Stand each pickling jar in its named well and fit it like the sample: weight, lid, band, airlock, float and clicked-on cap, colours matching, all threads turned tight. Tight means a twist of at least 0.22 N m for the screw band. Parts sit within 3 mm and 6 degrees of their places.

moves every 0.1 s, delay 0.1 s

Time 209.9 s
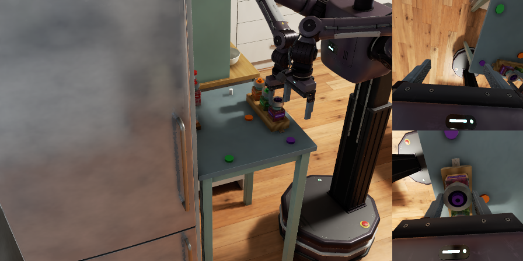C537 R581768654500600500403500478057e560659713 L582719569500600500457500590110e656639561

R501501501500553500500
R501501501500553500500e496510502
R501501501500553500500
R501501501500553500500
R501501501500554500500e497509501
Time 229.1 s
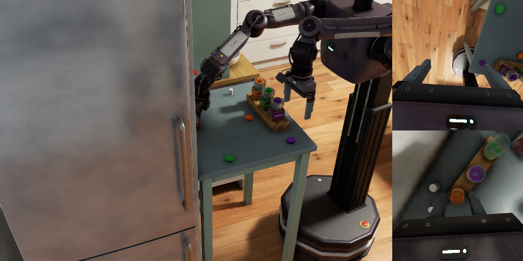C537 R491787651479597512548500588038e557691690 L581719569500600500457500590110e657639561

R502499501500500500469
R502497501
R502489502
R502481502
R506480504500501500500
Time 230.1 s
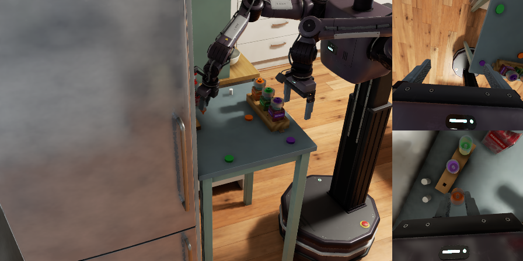C537 R500774656480597513555500583028e554680704 L581719569500600500457500590110e657639561

R552477531500518499500e506470529
R551478530500520499500e509470524
R551478530501521499500e512469522
R551478531501521499500e513473522
R551478531500521499500e516474524
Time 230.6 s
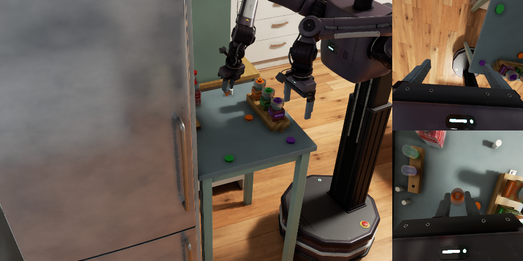C537 R530760674485597519582501557028e559663723 L581719569500600500457500590110e657639561

R552478531500520499500e518476525
R552479531500517499500e519480526
R551481530501515499500e521480525
R547488527501512498500e518486522
R540496523501508499500e511496520
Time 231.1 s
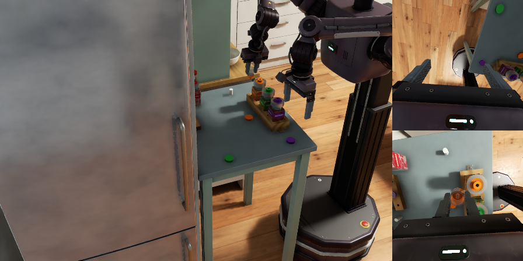C537 R557749690492597522596501528028e569651739 L582719569500600500457500590110e657639561

R526502515e504502512
R512505507500501499500e500503504
R504505502
R502504501
R502502501
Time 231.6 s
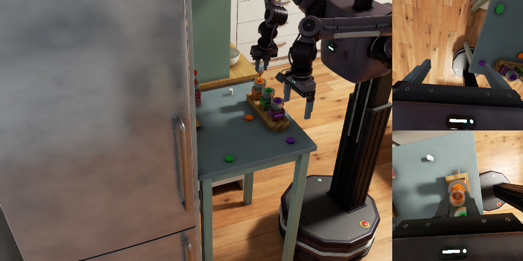C537 R566751695494597523597500523028e572651745 L581719569500600500457500590110e656639561

hold
R502500500
hold
hold
hold
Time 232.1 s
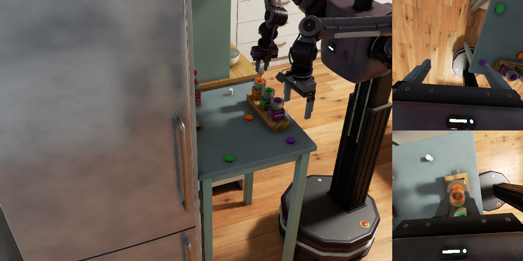C537 R567751695495597523597500523028e572651745 L582719569500600500457500590110e656639561

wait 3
R501499500
hold
hold
R501502500
R501504500
R501505500
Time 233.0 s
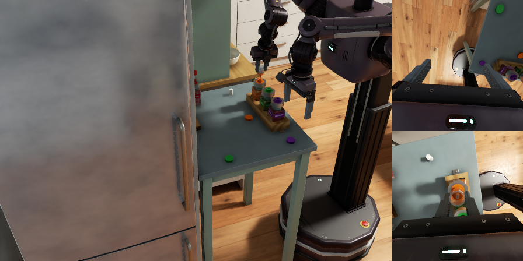C537 R566752695495597523597500523028e572651745 L581719569500600500457500590110e656639561

R501504500
R501504501
R501504501
R501503500
R501502500
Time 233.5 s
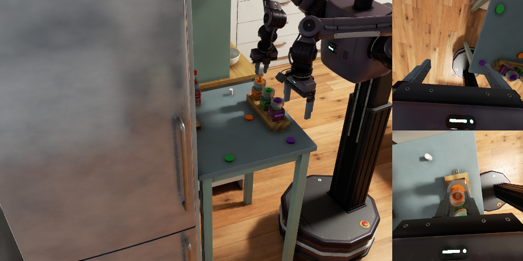C537 R566754695495597523597500523028e571652744 L581719569500600500457500590110e656639561

hold
hold
hold
R501502500
R501505500
R501508500
